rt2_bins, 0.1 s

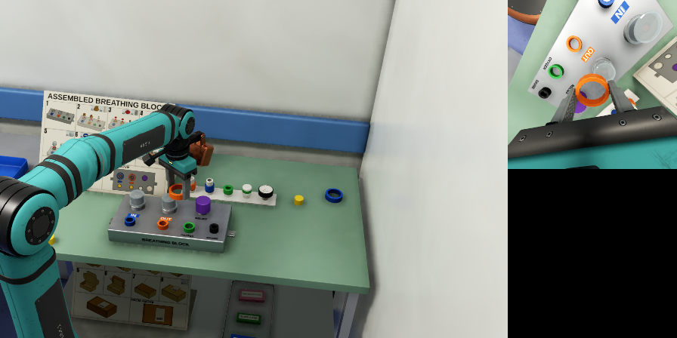R 497 -285 925, 0 -1 -100, 79 61 -1, 55. Base. Camera -713 -251 1845, 80 -17 -57, -16 -99 5

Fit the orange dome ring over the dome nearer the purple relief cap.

0 129 131 126 128 128 132 140 128 128 128
